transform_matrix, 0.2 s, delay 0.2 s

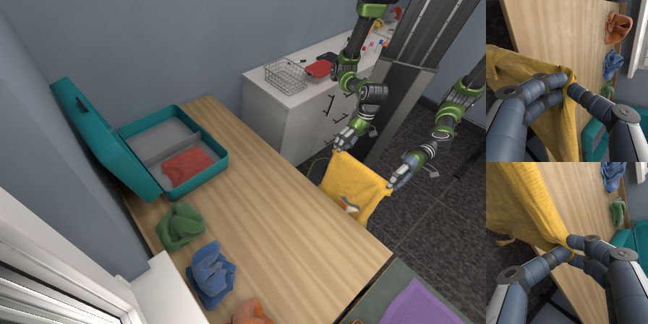R 435 -141 214, 68 -32 -66, 44 -54 72, 0, tips 0 -5 141, 12 8 144, -12 6 144. L 529 64 214, 68 -31 -66, 52 -43 74, 0, tips 0 8 142, 12 -8 144, -12 -9 144. Base. Camera 1232 -192 942, -58 -27 -77, -46 89 3
right matrix: 0.580 0.442 0.684 0.435 0.782 -0.537 -0.316 -0.141 0.228 0.719 -0.657 0.214; gripper: 0.000; thumb: 0.000 -0.005 0.141; index: 0.012 0.008 0.144; middle: -0.012 0.006 0.144
left matrix: 0.516 0.517 0.683 0.529 0.847 -0.430 -0.314 0.064 0.131 0.741 -0.659 0.214; gripper: 0.000; thumb: 0.000 0.008 0.142; index: 0.012 -0.008 0.144; middle: -0.012 -0.009 0.144
base: 0.000 0.000 0.000

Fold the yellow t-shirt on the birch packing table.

right matrix: 0.629 0.597 0.498 0.454 0.759 -0.611 -0.226 -0.150 0.169 0.520 -0.837 0.138; thumb: 0.000 0.018 0.126; index: 0.012 -0.012 0.134; middle: -0.012 -0.011 0.134
left matrix: 0.541 0.679 0.496 0.548 0.836 -0.500 -0.228 0.057 0.094 0.538 -0.838 0.137; thumb: 0.000 -0.017 0.126; index: 0.012 0.012 0.133; middle: -0.012 0.011 0.134
